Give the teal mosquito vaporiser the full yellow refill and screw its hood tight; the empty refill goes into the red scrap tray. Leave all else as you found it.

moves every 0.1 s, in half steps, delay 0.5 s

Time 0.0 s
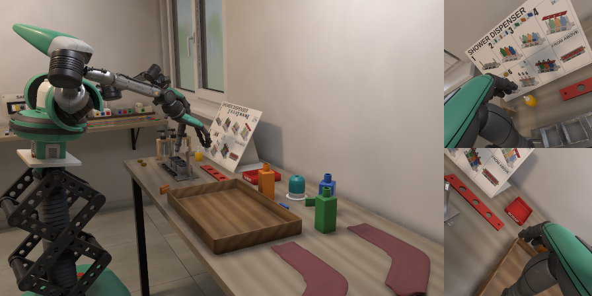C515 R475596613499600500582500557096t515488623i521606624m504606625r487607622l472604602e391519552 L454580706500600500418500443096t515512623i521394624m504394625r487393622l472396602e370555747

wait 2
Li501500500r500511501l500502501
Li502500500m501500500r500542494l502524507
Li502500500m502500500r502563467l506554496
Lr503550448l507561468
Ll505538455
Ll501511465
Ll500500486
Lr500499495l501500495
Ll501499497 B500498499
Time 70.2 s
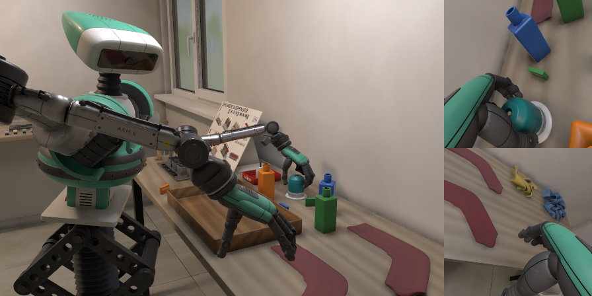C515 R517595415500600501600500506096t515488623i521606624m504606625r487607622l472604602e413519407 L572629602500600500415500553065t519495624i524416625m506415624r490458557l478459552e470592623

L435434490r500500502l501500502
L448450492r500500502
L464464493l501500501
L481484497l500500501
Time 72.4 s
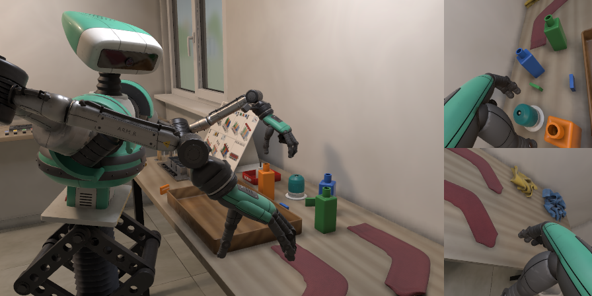C515 R517596415500600501600500506096t515488623i521606624m504606625r487607622l472604602e413519407 L555599600500600500415501553080t515501624i524406625m506405625r490460566l478461559e462586633

hold
hold
hold
hold
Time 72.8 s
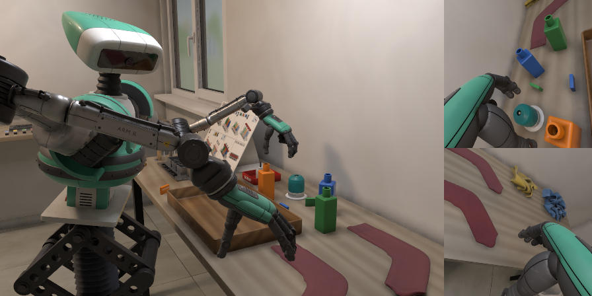C515 R517596415500600501600500506096t515488623i521606624m504606625r487607622l472604602e413519407 L555599600500600500415501553080t515501624i524406625m506405625r490460566l478461559e461586633

done
